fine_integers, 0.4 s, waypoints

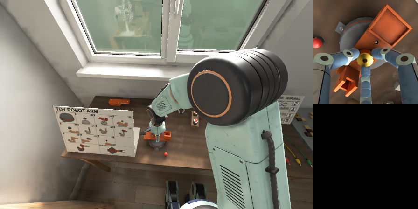R 343 231 65, -2 -1 -100, 100 10 -2, 26, tips 0 -21 146, 18 10 146, -18 10 146. Base. Camera 52 215 724, 62 4 -78, 6 -100 0
34258,23053,6529,-21056,-23170,263,2555,0,-2114,14594,1762,995,14575,-1820,1038,14621,0,0,0

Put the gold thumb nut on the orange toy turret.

34184,23100,6550,-20988,-23220,271,3320,0,-2457,14575,2162,1195,14575,-2095,1136,14527,-20,3,0
